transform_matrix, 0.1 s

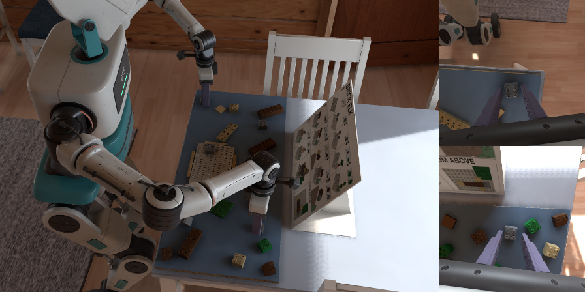R 537 -239 55, 0 0 -100, -20 -98 0, 46. L 354 334 32, 0 0 -100, -12 99 0, 45. Base. Camera 438 -1028 1224, -1 68 -73, 100 3 1
right matrix: 0.981 -0.195 0.002 0.537 -0.195 -0.981 0.002 -0.239 0.001 -0.003 -1.000 0.055; gripper: 0.046
left matrix: -0.993 -0.116 -0.004 0.354 -0.116 0.993 0.000 0.334 0.004 0.001 -1.000 0.032; gripper: 0.045
base: 0.000 0.000 0.000

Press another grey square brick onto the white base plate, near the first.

left matrix: -0.993 -0.116 -0.004 0.354 -0.116 0.993 0.000 0.334 0.004 0.001 -1.000 0.031; gripper: 0.005
